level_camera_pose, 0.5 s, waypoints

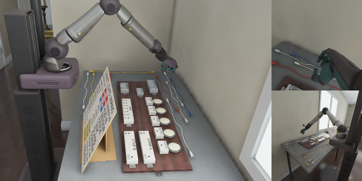R 243 571 1402, 0 94 35, 99 -4 10, 11, tips 17 28 106, 18 64 107, 6 44 73, -10 40 65, -21 39 58. Base. Camera 1510, 3 46 89, 100 -6 0
R561643601500594535599496510011t500500500i500500500m500500500r500500500l500500500 B500500500

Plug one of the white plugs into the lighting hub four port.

R561666622495585552600500510014t500498501i499503501m500500501r500500501l500500501
